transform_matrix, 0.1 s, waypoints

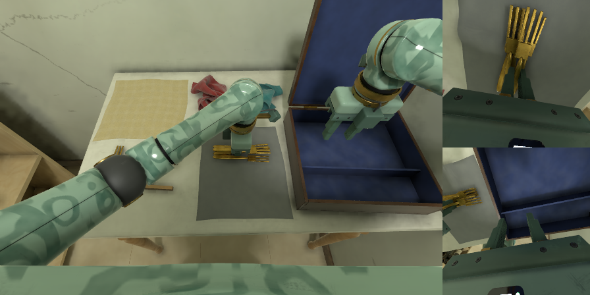R 418 -268 169, 0 0 -100, -1 -100 0, 40. L 458 -47 31, 1 1 -100, -100 -1 -1, 9. Base. Head 0 58. Camera 133 0 566, 53 0 -85, 0 -100 0
right matrix: 1.000 -0.008 -0.002 0.418 -0.008 -1.000 0.000 -0.268 -0.002 0.000 -1.000 0.169; gripper: 0.040
left matrix: 0.007 -1.000 0.007 0.458 -1.000 -0.007 0.005 -0.047 -0.005 -0.007 -1.000 0.031; gripper: 0.009
base: 0.000 0.000 0.000
head: 0.001 1.013

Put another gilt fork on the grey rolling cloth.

right matrix: 1.000 0.000 -0.001 0.418 0.000 -1.000 0.000 -0.268 -0.001 0.000 -1.000 0.169
left matrix: 0.007 -1.000 0.007 0.458 -1.000 -0.007 0.004 -0.047 -0.004 -0.008 -1.000 0.028; gripper: 0.007
base: 0.000 0.000 -0.001
head: 0.009 1.012
